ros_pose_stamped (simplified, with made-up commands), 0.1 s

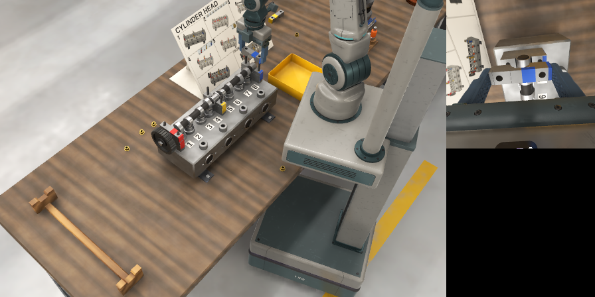R 377 -94 220, -1 0 -100, -94 35 1, 83. Base. Camera 25 1101 1312, 22 -57 -80, -93 -36 0
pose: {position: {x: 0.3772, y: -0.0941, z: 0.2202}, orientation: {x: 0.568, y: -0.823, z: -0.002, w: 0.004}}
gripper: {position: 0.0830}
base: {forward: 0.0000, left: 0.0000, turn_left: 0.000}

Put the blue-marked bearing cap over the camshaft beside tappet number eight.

pose: {position: {x: 0.3741, y: -0.0888, z: 0.2201}, orientation: {x: 0.574, y: -0.819, z: -0.002, w: 0.004}}
gripper: {position: 0.0730}
base: {forward: 0.0001, left: 0.0000, turn_left: 0.000}
